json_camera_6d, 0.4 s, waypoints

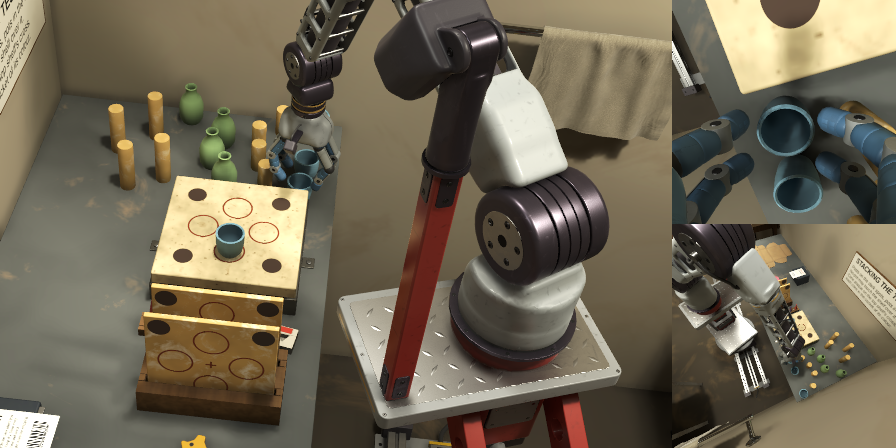R -62 -94 1828, -9 70 71, -94 -29 16, 48, tips 18 -32 147, 18 32 147, -18 32 146, -18 -32 147. Base. Camera 2054, 9 -70 -70
{"arm": {"position": [-0.062, -0.094, 1.828], "rotation": [-0.315, 0.653, -0.689, -0.944, -0.287, 0.160], "gripper": 0.048, "thumb": [0.018, -0.032, 0.147], "index": [0.018, 0.032, 0.147], "middle": [-0.018, 0.032, 0.146], "ring": [-0.018, -0.032, 0.147]}, "base": [0.000, 0.000, 0.000]}

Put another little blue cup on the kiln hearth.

{"arm": {"position": [-0.066, -0.078, 1.843], "rotation": [-0.314, 0.653, -0.689, -0.945, -0.288, 0.158], "gripper": 0.040, "thumb": [0.018, -0.027, 0.147], "index": [0.018, 0.027, 0.147], "middle": [-0.018, 0.028, 0.146], "ring": [-0.018, -0.027, 0.147]}, "base": [0.000, 0.000, 0.000]}
